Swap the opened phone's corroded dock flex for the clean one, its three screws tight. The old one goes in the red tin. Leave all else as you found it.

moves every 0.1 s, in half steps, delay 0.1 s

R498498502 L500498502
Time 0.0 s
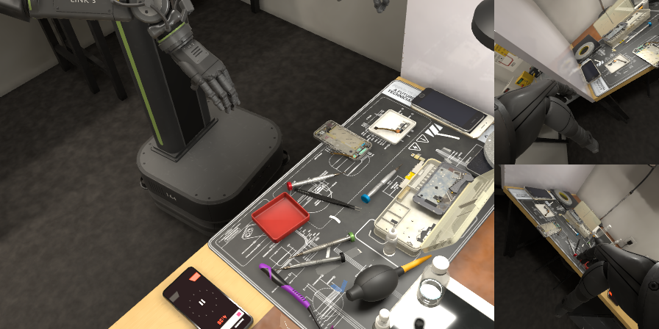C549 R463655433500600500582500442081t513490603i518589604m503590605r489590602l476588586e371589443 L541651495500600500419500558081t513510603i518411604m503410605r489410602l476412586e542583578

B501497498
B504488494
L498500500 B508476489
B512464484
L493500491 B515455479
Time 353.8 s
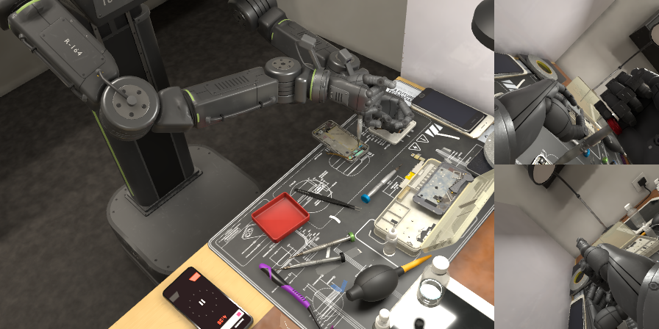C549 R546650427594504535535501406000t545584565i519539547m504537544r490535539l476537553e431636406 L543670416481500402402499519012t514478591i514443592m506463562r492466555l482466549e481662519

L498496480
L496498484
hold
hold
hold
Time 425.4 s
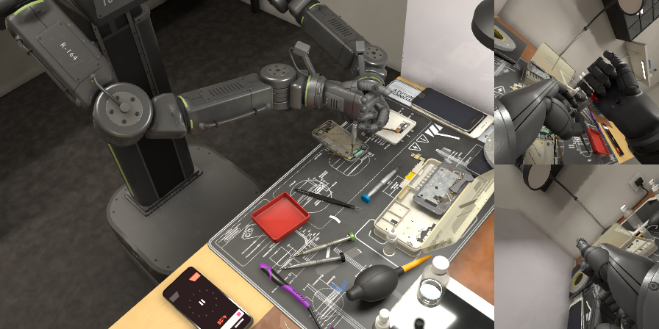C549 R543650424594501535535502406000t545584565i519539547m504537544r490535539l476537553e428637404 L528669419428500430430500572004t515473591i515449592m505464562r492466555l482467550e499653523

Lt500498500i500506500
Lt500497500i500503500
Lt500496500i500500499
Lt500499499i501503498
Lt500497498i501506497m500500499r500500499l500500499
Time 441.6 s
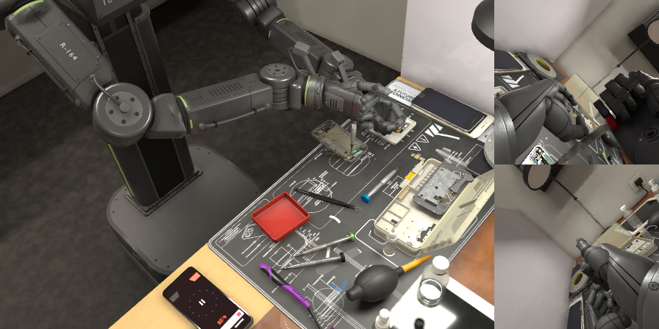C549 R543651424594501534534502406000t545584565i519539547m504537544r490535539l476537553e428637404 L540670416481500402402500519012t514477590i514443591m505464562r492466555l482467550e481662522

L507496489t500501500
L501496478t500499500
L495496470t500499500
L491496471
L488496479
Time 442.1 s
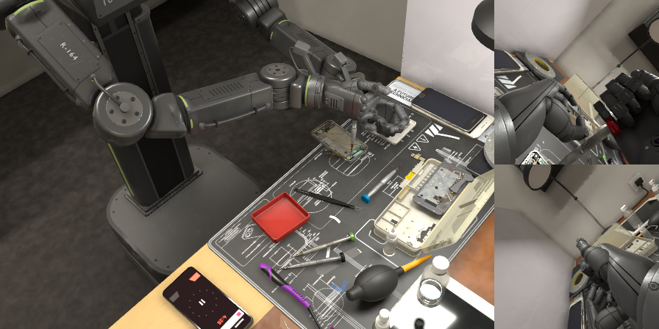C549 R543650424594501535535502406000t545584565i519539547m504537544r490535539l476537553e428637404 L541670413481500402402500519012t514478591i514443591m505464562r492466555l482467550e482661519

L487498491
L490498503
L495500511
L499500512
L500498514
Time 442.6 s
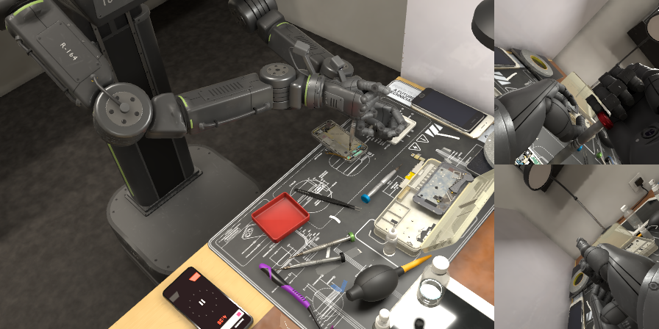C549 R543650424594501535535502406000t545584565i519539547m504537544r490535539l476537553e428637404 L539670411481500402402500519012t514478591i514443591m505464562r492466555l482467550e481662518

L499498512
L500498514
L499500512
L499500512
L499500512
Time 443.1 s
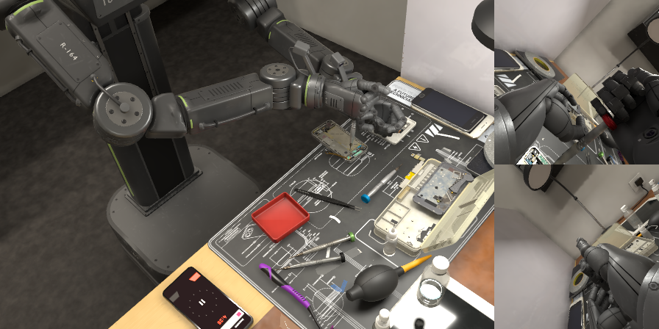C549 R543650424594501535535502406000t545584565i519539547m504537544r490535539l476537553e428637404 L539670414481500402402500519012t514478591i514443591m505464562r492466555l482467550e481662520

L499498512
L503498510
L508498501
L507498489
L503496477
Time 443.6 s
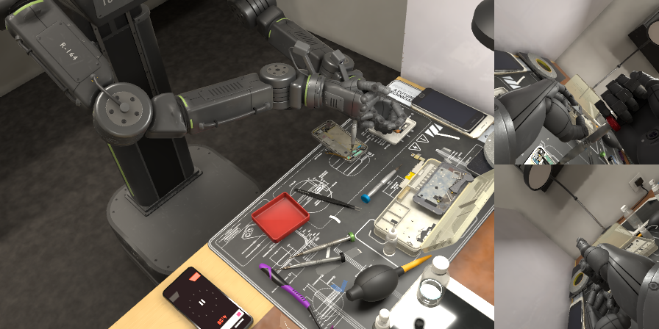C549 R543650425594501535535502406000t545584565i519539547m504537544r490535539l476537553e428637404 L540670416481500402402500519012t514478591i514443591m505464562r492466555l482467550e481662521

L499496470
L497496470
L496498478
hold
hold
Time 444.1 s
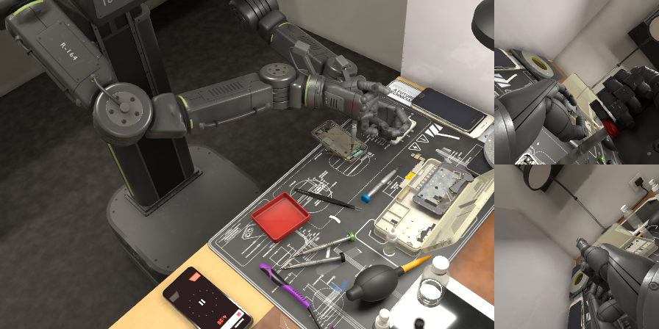C549 R543650424594501535535502406000t545584565i519539547m504537544r490535539l476537553e428637404 L541670410481500402402500519012t514478591i514443591m505464562r492466555l482467550e482661516

hold
hold
hold
hold
R498496500
R498492500
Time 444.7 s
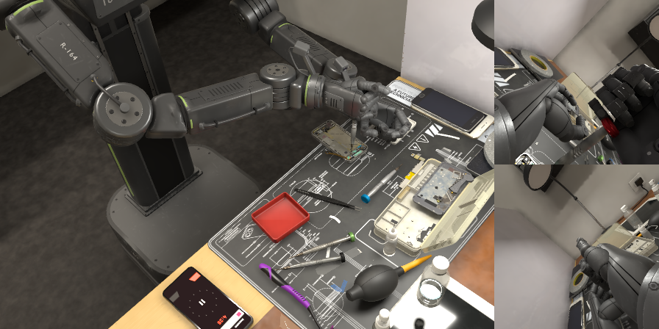C549 R543650424594501535535502406000t545584565i519539547m504537544r490535539l476537553e428637404 L541670410481500402402500519012t514478591i514443591m505464562r492466555l482467550e482661516

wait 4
R496498500
hold
hold
hold
R494498497502500498500 L496498498
R491498495504500496500 L492498499
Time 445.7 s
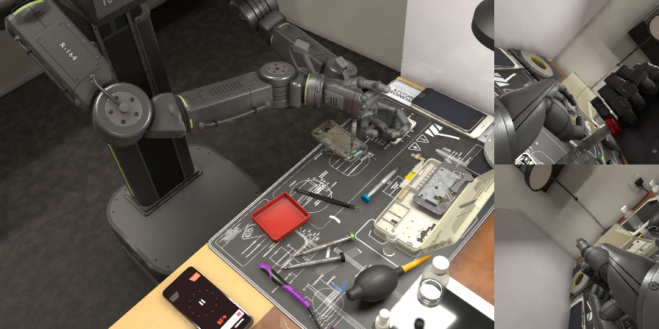C549 R543650424594501535535502406000t545584565i519539547m504537544r490535539l476537553e428637403 L541670410481500402402500519012t514478591i514443591m505464562r492466555l482467550e482661516

R489498495503500494500
R492498497 L494498499
R494498499502500496500
hold
hold
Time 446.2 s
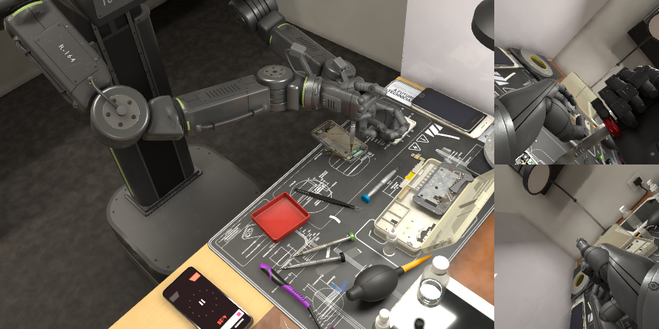C549 R542649424594498535535502406000t545584565i519539547m504537544r490535539l476537553e426638403 L540670410481500402402500519012t514478591i514443591m505464562r492466555l482467550e481662516

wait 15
R498500500
R498502502
R498502502
hold
hold
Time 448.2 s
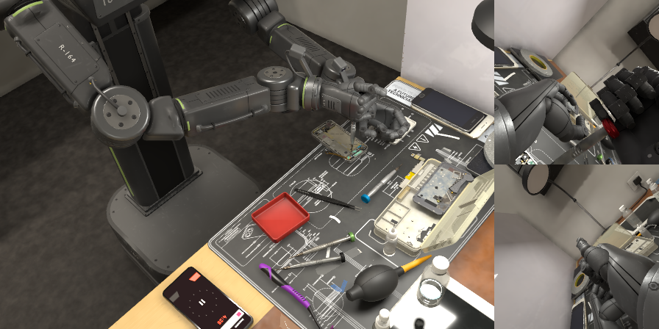C549 R542650424594497535535503406000t545584565i519539547m504537544r490535539l476537553e426638404 L540670410481500402402500519012t514478591i514443591m505464562r492466555l482467550e481662516

hold
hold
hold
hold
hold
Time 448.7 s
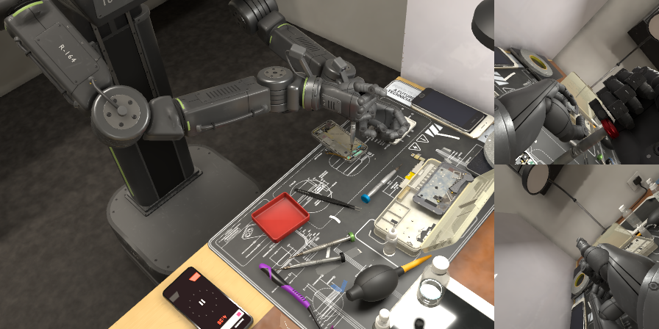C549 R542650424594497535535503406000t545584565i519539547m504537544r490535539l476537553e426638404 L540670410481500402402500519012t514478591i514443591m505464562r492466555l482467550e481662516

L492498503
R498500500 L487496506
L487496508
L491498511
L497500512
L500500514t500501500
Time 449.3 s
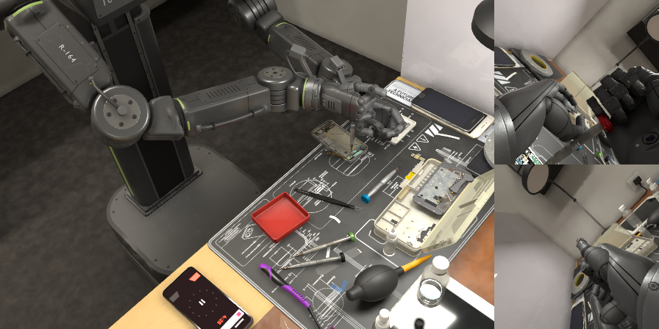C549 R542650424594497535535503406000t545584565i519539547m504537544r490535539l476537553e426638404 L538669411481500402402500519011t514477591i514443591m505464562r492466555l482467550e481662518

L500498514
L500498514
L499500512
L497500512t500502500
L497500512
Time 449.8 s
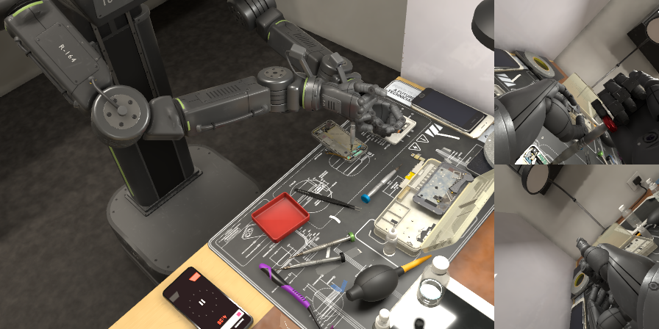C549 R542650424594497535535503406000t545584565i519539547m504537544r490535539l476537553e426638404 L539670414481500402402500519011t514477590i514443591m505464562r492466555l482467550e480662520

L499500512
L505498507
Rl500500499 L508498501t500499500
L507496489t500499500
L503496477
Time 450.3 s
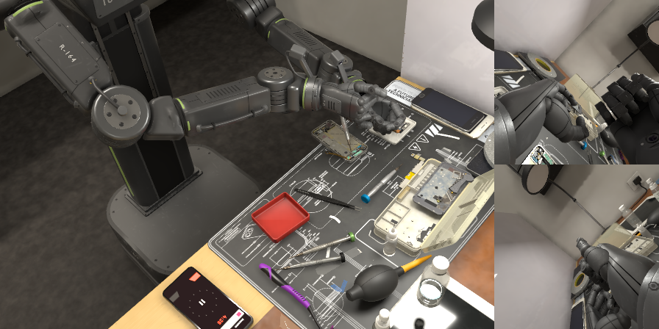C549 R542650424594497535535503406000t545584565i519539547m504537544r490535539l476538552e426638404 L540670415481500402402500519013t514479590i514443591m505464562r492466555l482467550e480662521

Rl500500499 L499496470
L497498470
L496498480
Rl500500499
hold
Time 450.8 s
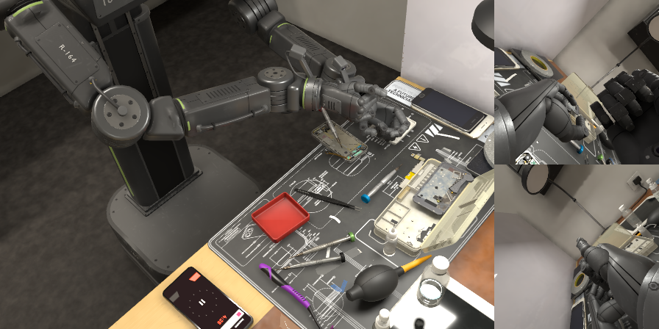C549 R542650424594497535535503406000t545584565i519539547m504537544r490535539l476538551e426638404 L540670410481500402402500519012t514478590i514443591m505464562r492466555l482467550e481662516

hold
Rl499500499
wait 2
R476478487t501499500i500501500m501500500r500500501l500500501 L498492500
R452462471500498500500t504498501i499500510m500500513r500499513l500501506 L498486500
R426452454498496500500t507497501i499505521m500507527r500506529l500504512e433482423 L498480498
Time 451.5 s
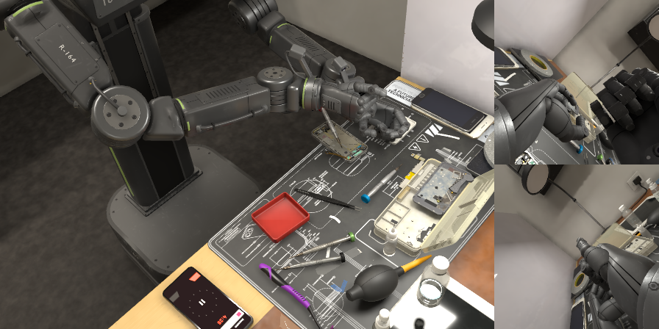C549 R541650423594497534535503406000t545584565i519539547m504537544r490535539l475538549e426638403 L540670410481500402402500519012t514478590i514443591m505464562r492466555l482467550e481662516

R409456444498492500500i500510525m500513532r500512532l500505513e416476417 L498476500
R400464437498492500500t505498501i500509516m500511519e404474418 L498472500
R396470433498492500500i500505507m500506509l500503504e395472427 L498468500
R396474433498492498500i500503503m500504503r500503503e392470436 L498468500
R396476433498492498500m500503503 L498470500
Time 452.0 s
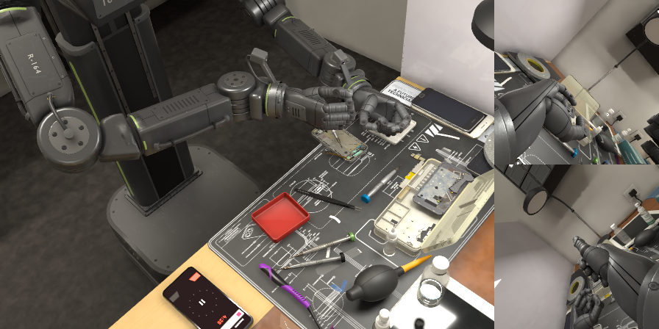C549 R523642412593499538538502408000t553581567i519547572m504547575r490545572l475542564e408634386 L540665410481500402402500519012t514478590i514443591m505464562r492466555l482467550e487660520

R396478433498492498500r500501501 L498472502
R394480434498492500500 L498474502
R394480434498492500500 L498476502
R394482434498492500500 L498480502
R394484434500492498500 L498484500
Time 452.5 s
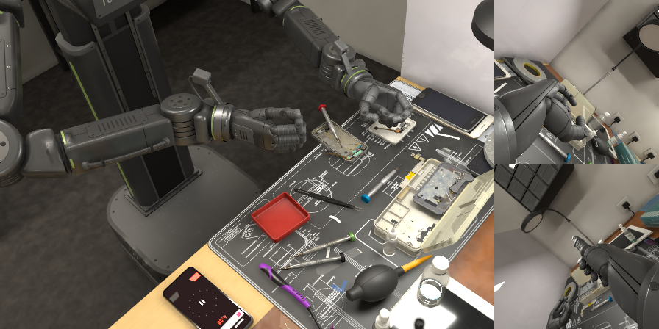C549 R499637396590500543543501410000t554581567i519549574m504550578r490547574l475543564e378624376 L540659410481500402402500519012t514478590i514443591m505464562r492466555l482467550e495655525

R396486435500492498500 L498484500
R405486440498492500500 L498484500
R418488449498494500500e416462508 L500486502
R437490461498494500500 L500488502e506496501
R455494473 L500490502e504498500
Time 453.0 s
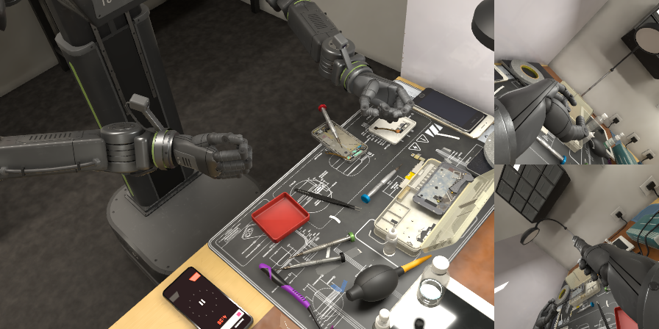C549 R480634384588500547547500412000t554581567i519549574m504550578r490547574l475543564e360618376 L540656410481500402402500519012t514478590i514443591m505464562r492466555l482467550e498653526

R474496485 L500492502e502500500
Le502500500
hold
hold
hold
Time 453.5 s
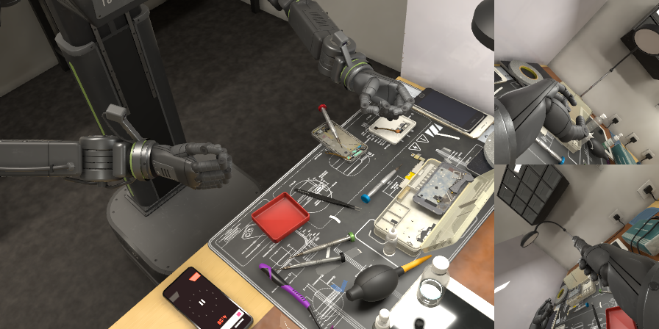C549 R475634380587500549549500413000t554581567i519549574m504550578r490547574l475543564e354615377 L540655410481500402402500519012t514478590i514443591m505464562r492466555l482467550e499653526

hold
hold
R500498504 L500498504
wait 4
L496498498500502498500
L478494484503514488500
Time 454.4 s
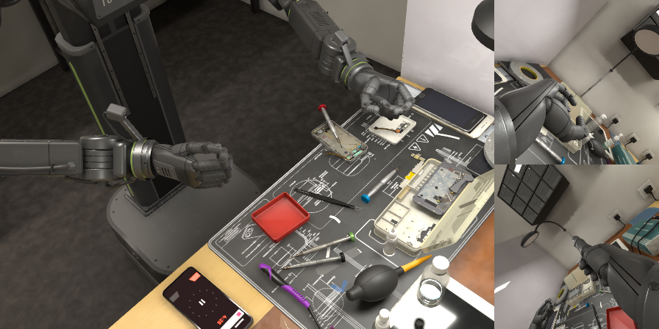C549 R475634380587500549549500413000t554581567i519549574m504550578r490547574l475543564e355615377 L540655410481500402402500519012t514478590i514443591m505464562r492466555l482467550e499653527

L445486462508534467500
L405482440515558438500
L366490435520582409500e566456460
L341508452521604383500e581438452
L344532490519622365500e591418451
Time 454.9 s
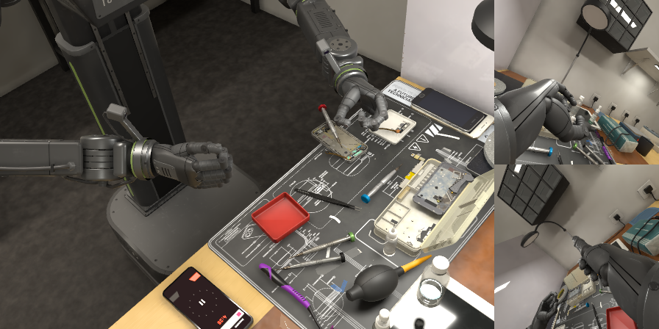C549 R475634380587500549549500413000t554581567i519549574m504550578r490547574l475543564e355615377 L522653400452522415421531553012t514478590i514443591m505464562r492466555l482467550e505650522

L370558539514634356500e593404453
L418580590510642356500e590392460
L477586631507646368500e583386466
L530574656509640388500e572386476
L569552663512628414500e558392481
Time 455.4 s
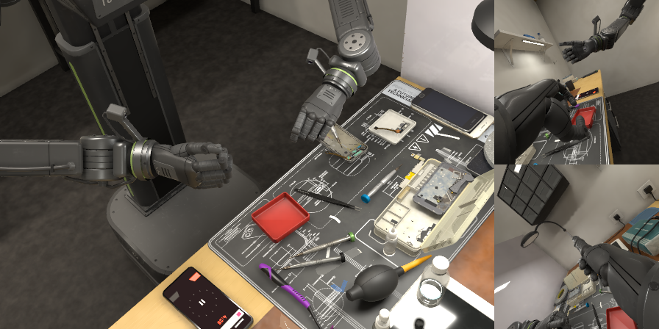C549 R475634380587500549549500413000t554581567i519549574m504550578r490547574l475543564e355615377 L501669414454585474544548576012t514478590i514443591m505464562r492466555l482467550e523631514

R500498502 L586528653515610438500e543408489
L581508628516586460500e529426493
L561498592513558476500e517450494
L534494552509532487500
L515496522505516493500
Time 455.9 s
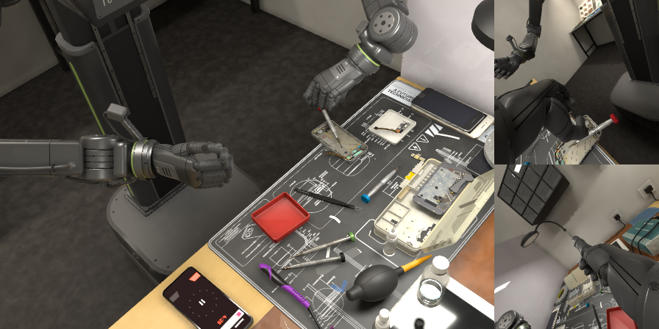C549 R475634380587500549549500413000t554581567i519549574m504550578r490547574l475543564e355615377 L517675442482598503594516530012t514478590i514443591m505464562r492466555l482467550e532613513

L503498508504506498500
hold
hold
L500514502e501500488
L500526502e500498484
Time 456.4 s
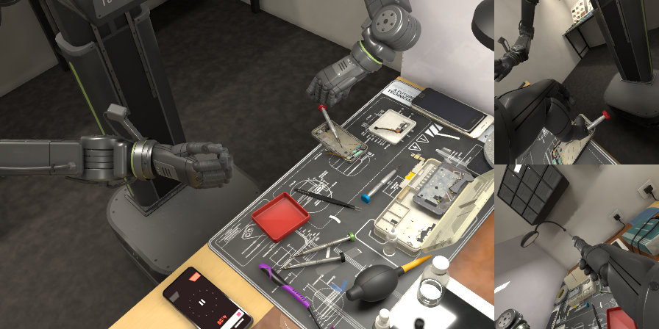C549 R475634380587500549549500413000t554581567i519549574m504550578r490547574l475543564e355615377 L518675444484599505595514527012t514478590i514443591m505464562r492466555l482467550e532611513

L500524502
hold
hold
hold
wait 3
L498522500502502496500
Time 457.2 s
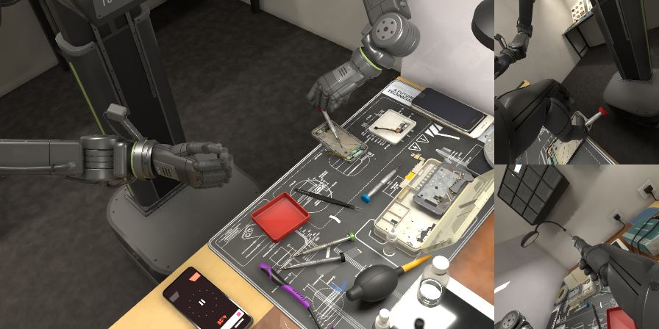C549 R475634380587500549549500413000t554581567i519549574m504550578r490547574l475543564e355615377 L518678444484599505595514527012t514478590i514443591m505464562r492466555l482467550e532611511

L498542498503502492500
L498554498503502490500
L498548498503500490500
L498538500
L498528500
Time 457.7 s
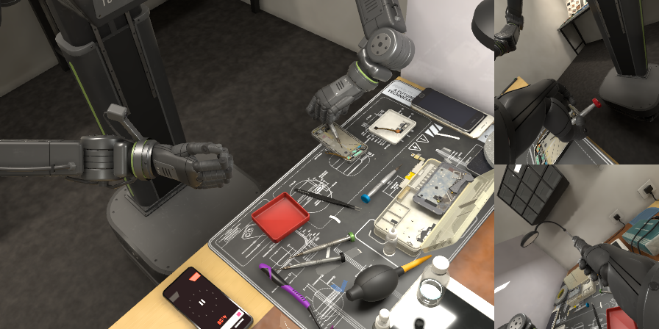C549 R475634380587500549549500413000t554581567i519549574m504550578r490547574l475543564e355615377 L518687443489599508596508526012t514478590i514443591m505464562r492466555l482467550e531614508

hold
hold
L500500502
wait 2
Lt500496500i500505500
hold
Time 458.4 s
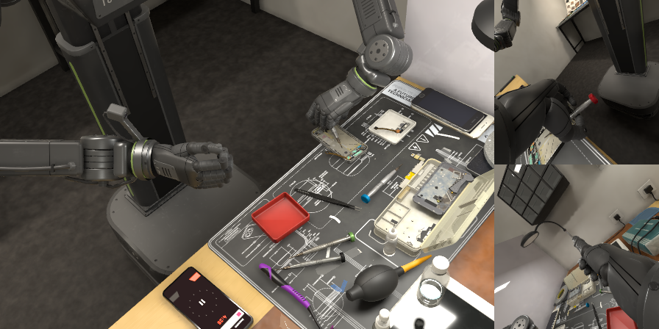C549 R475634380587500549549500413000t554581567i519549574m504550578r490547574l475543564e355615377 L518690443490599508596507526012t514478590i514443591m505464562r492466555l482467550e530616507

hold
Lt500502500i501505500
Li501505500
Li501505500
Li500505500
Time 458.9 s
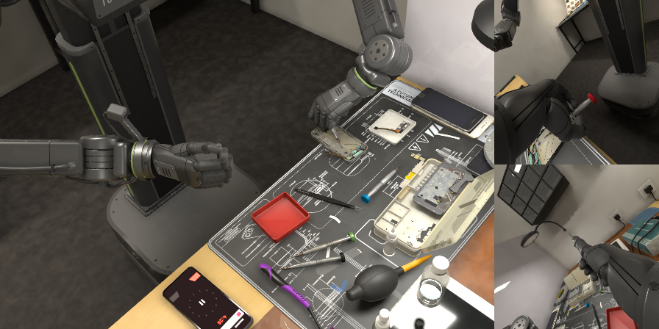C549 R475634380587500549549500413000t554581567i519549574m504550578r490547574l475543564e355615377 L518690443490599508596507526007t514477591i515450592m505464562r492466555l482467550e530616507

Li500505500
Li500505500
Lt500498500i500502499
Lt501494498i501504497m500500499r500500499l500500499
Lt501491497i501506496m500500497r500500497l500500498
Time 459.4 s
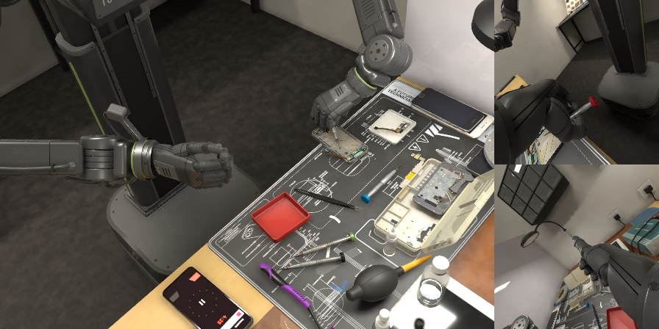C549 R475634380587500549549500413000t554581567i519549574m504550578r490547574l475543564e355615377 L518690443490599508596507526004t514477591i516456592m505464562r492466555l482467550e530616507

hold
Lt500496499i500504499m500500497l501500498
Li501504499m500500497r500500498l501500498
Lt500496499i501504498r500500498
Lm500500497r500500498l500500498
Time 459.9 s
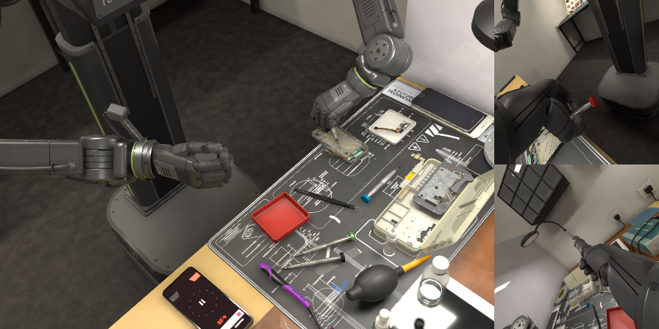C549 R475634380587500549549500413000t554581567i519549574m504550578r490547574l475543564e355615377 L518690443490599508596507526001t514474590i516457591m506464557r492467552l483467547e530616507

hold
Lt501495498m500500497r500500498l500500498
Lr500500498
Lm500499498l500499498
Lr500499498
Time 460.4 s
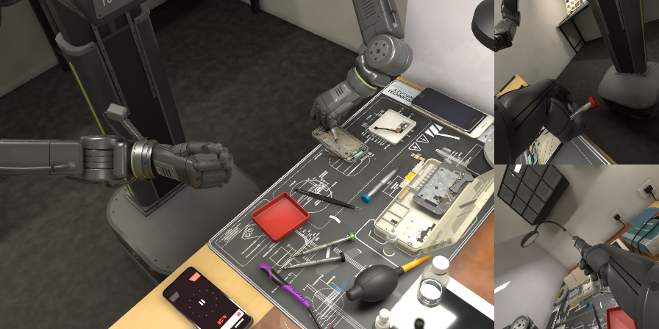C549 R475634380587500549549500413000t554581567i519549574m504550578r490547574l475543564e355615377 L518690443490599508596507526001t515474590i517457591m506463554r492467549l482467544e530616507

L498494502t501493498i501506497
L498486500t501493497l500499499
L500474498r500499499
L503460492t501493497i499507496
L507444477e508472483
L513436458i499507495r499499500e506462467
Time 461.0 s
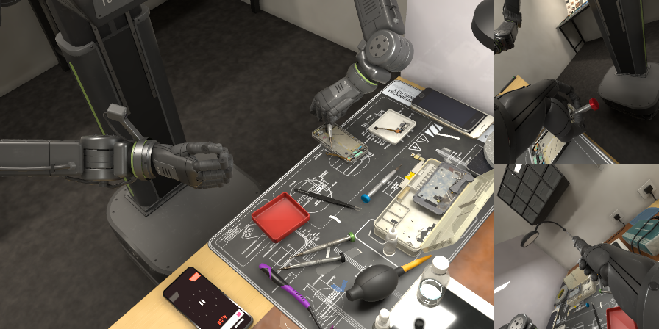C549 R475634380587500549549500413000t554581567i519549574m504550578r490547574l475543564e355615377 L518686443490599508596507526000t514473590i519457592m506463553r492465547l482465543e531614508

L516440444e503460441
L517452440e497466436
L513470456e494478450
hold
hold
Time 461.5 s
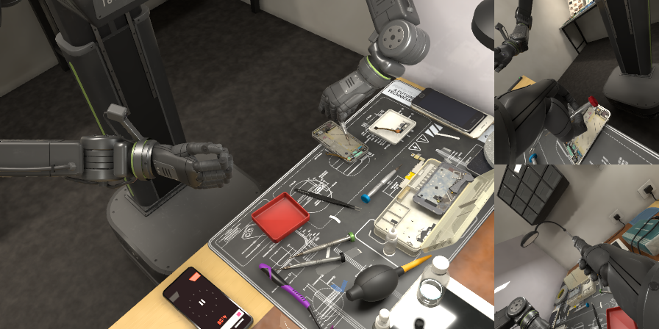C549 R475634380587500549549500413000t554581567i519549574m504550578r490547574l475543564e355615377 L522675432490599508596507526000t515473590i516457591m506463553r491465547l482465543e532607498

L500498500
hold
hold
hold
hold
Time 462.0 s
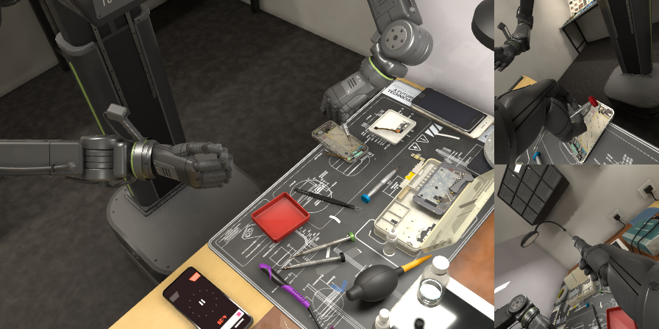C549 R475634380587500549549500413000t554581567i519549574m504550578r490547574l475543564e355615377 L522675431490599508596507526000t515473590i516457591m506463553r491465547l482465543e531607497

L498496500500494500500
L500490498500484502500
L501486494501472506500
L501482492501464508500
L501480490501460510500
L503480490501458512500
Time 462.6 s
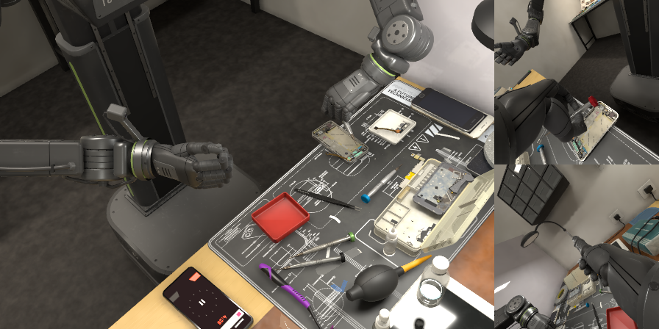C549 R475634380587500549549500413000t554581567i519549574m504550578r490547574l475543564e355615377 L522673430486599507590510542000t515473590i516457591m506463553r491465547l482465543e532606501

L503480490502456514500
L503482490500456516500e505498528
L503482490500458516500
L503484490500458518500
L501486492502458518500
